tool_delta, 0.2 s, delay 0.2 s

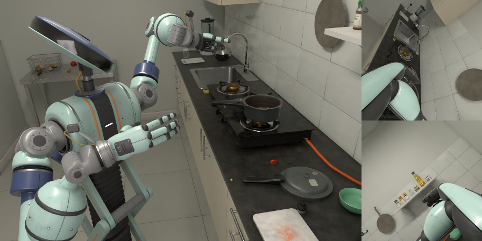R -86 341 686, 45 4 89, 85 -32 -42, 96, tips 15 -12 123, 21 106 124, 4 106 125, -13 107 122. L 159 259 1188, 98 20 2, 9 -36 -93, 72, tips 15 12 123, 16 -105 124, 6 -44 75, -10 -40 66. Camera 815, -2 45 90, 100 5 0

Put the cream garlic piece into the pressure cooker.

R500500500500500500500 L443435549514479451499t500500500i500500500m500500500r500500500
